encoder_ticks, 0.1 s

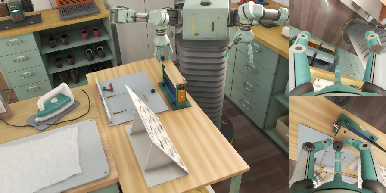R joints 115 54 -96 134 -105 110 -163, 341 -226 1094, 0 0 -100, 89 46 0, 37, tips 0 -26 146, 23 13 146, -23 14 146. L joints 109 47 -82 117 -114 130 -62, 400 210 1154, 0 0 -100, 0 -100 0, 142, tips 0 82 147, 71 -41 147, -71 -41 147. Torso joints 400. Base. Camera 1751 65 1875, -77 -23 -59, -23 97 -9
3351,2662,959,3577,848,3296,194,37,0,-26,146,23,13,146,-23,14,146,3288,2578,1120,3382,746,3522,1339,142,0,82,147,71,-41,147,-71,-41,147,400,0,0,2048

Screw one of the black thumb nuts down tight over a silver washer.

3349,2662,961,3577,848,3298,211,27,0,-22,146,19,11,146,-16,9,146,3288,2578,1120,3382,746,3522,1339,142,0,82,147,71,-41,147,-71,-41,147,400,0,0,2048
